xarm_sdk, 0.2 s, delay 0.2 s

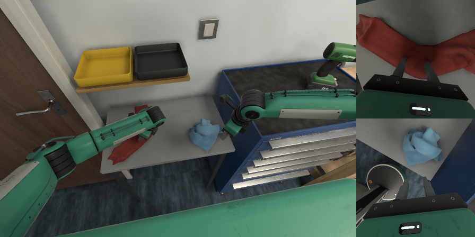R 464 -279 946, 15 12 -98, 64 -76 0, 38. L 619 86 799, 21 40 -89, 88 -47 0, 50. Base. Camera 130 -15 1519, 61 -11 -78, -18 -98 0
right.set_servo_cartesian([464.2, -278.5, 945.9, 179.8, -11.3, 40.1])
right.set_gripper_position(294)
left.set_servo_cartesian([619.5, 86.1, 799.1, -179.8, -26.5, 62.1])
left.set_gripper_position(384)
base.move(0.0, 0.0, 0.0)

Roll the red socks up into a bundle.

right.set_servo_cartesian([464.3, -278.6, 945.9, 179.8, -11.3, 40.1])
left.set_servo_cartesian([619.6, 86.5, 796.2, -180.0, -26.0, 62.6])
left.set_gripper_position(307)
